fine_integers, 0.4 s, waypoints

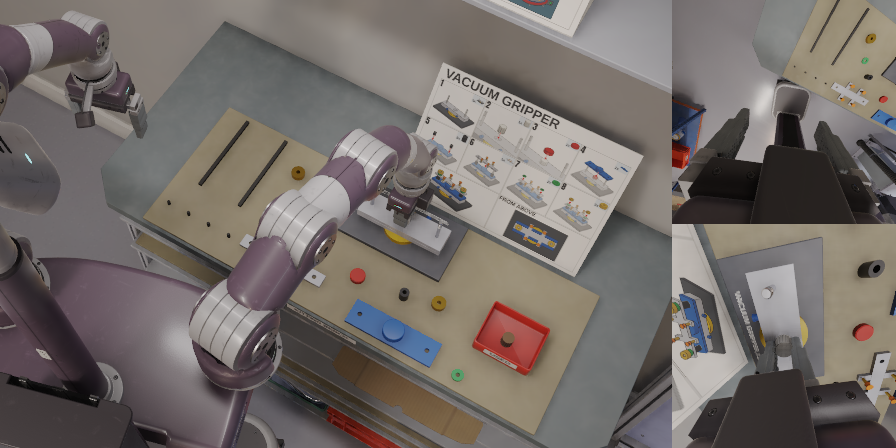R 515 -378 75, 0 -1 -100, -97 25 0, 23. L 396 142 370, 0 0 -100, 0 -100 0, 94. Base. Camera -349 -407 1627, 46 9 -88, 25 -97 3
51458,-37774,7546,19143,-24814,35,2277,39630,14211,37001,31377,-3,69,9400,0,0,0

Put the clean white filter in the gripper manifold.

51419,-37735,6732,19150,-24820,62,1883,39636,14210,36996,31374,-3,69,9400,1,1,-1
